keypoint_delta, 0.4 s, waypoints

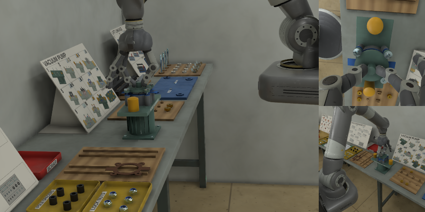R -91 351 1567, 1 100 0, -99 1 16, 14, tips 0 -20 175, 30 95 176, 0 17 178, -30 95 176. Base. Camera 541, -2 27 96, 100 6 0

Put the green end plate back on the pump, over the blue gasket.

R501502501486499501512499496t500513495i500500500m500480491r500500500 B500500500
